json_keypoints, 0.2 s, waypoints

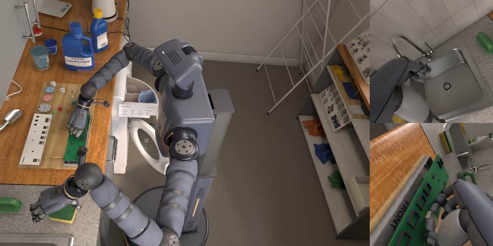R 489 -177 53, 41 0 -91, 8 100 4, 3, tips 18 34 106, 18 58 108, 6 45 63, -10 43 56, -22 42 51. L 489 388 402, 0 0 -100, -100 0 0, 96, tips 15 12 123, 21 -106 124, 4 -106 125, -13 -107 122, -28 -104 102. Base. Camera 323 920 1431, -21 -62 -76, -98 17 13
{"right": {"points": [439.2, -176.8, 162.5, 488.0, -187.9, 52.9, 489.9, -165.1, 53.8], "thumb": [17.5, 33.5, 106.3], "index": [18.3, 58.3, 108.1], "middle": [6.3, 44.7, 62.9], "ring": [-10.0, 42.9, 55.9], "little": [-21.7, 41.6, 50.9]}, "left": {"points": [489.6, 387.6, 522.2, 431.4, 387.5, 402.2, 547.4, 387.6, 402.1], "thumb": [15.1, 12.0, 123.1], "index": [21.1, -105.7, 124.2], "middle": [4.0, -106.2, 125.3], "ring": [-12.5, -106.9, 121.5], "little": [-28.1, -104.4, 102.2]}, "base": [0.0, 0.0, 0.000]}

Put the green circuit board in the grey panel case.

{"right": {"points": [439.2, -176.7, 154.7, 488.1, -186.3, 45.1, 489.8, -166.4, 45.9], "thumb": [18.5, 43.7, 100.9], "index": [20.3, 47.7, 102.3], "middle": [6.3, 44.5, 62.7], "ring": [-10.1, 43.1, 55.8], "little": [-21.3, 41.7, 50.8]}, "left": {"points": [489.2, 387.8, 522.2, 431.1, 387.6, 402.3, 547.1, 387.8, 402.2]}}
